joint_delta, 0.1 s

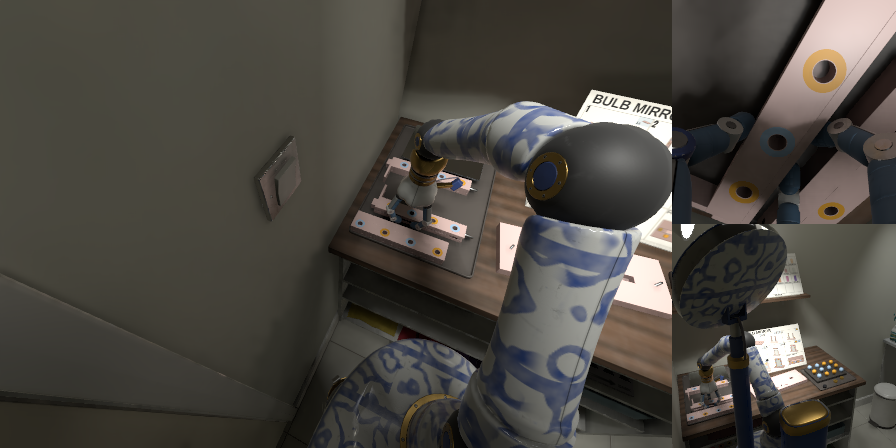R joints -14 32 16 98 -11 50 -147, 492 212 27, 1 0 -100, -100 -3 -1, 41, tips 0 -33 147, 20 17 145, -20 17 144. Torso joints 468. Base. Head 26 55. Camera 5 183 641, 51 25 -82, 44 -90 0

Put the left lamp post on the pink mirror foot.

R509486507487511532494485t500516495i491490495m509490496 B500500500
